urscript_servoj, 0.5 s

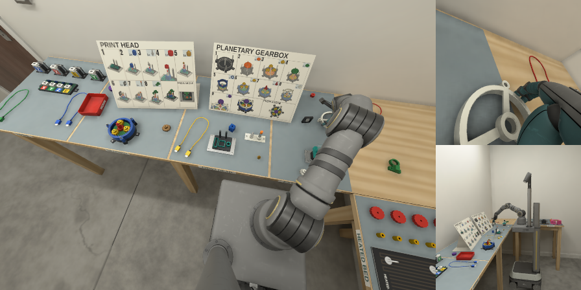R joints 24 59 -2 69 -40 25 63, 592 -296 12, 0 0 -100, 58 -82 0, 81, tips 13 -22 96, 18 100 97, 3 100 99. Torso joints 596. Base. Camera 3 170 687, 46 9 -89, 19 -98 0
servoj([0.4197, 1.0267, -0.0356, 1.1956, -0.6968, 0.4373, 1.0927])
rq_move(0)
set_thumb([0.013, -0.022, 0.096])
set_index([0.018, 0.100, 0.097])
set_middle([0.003, 0.100, 0.099])
set_torso([0.596])
set_base([0.000, 0.000, 0.0000])

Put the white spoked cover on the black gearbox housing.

servoj([0.5120, 0.5973, 0.0020, 1.6128, -0.6862, 0.4210, 1.0061])
set_thumb([0.013, -0.018, 0.098])
set_index([0.018, 0.094, 0.100])
set_middle([0.003, 0.096, 0.101])
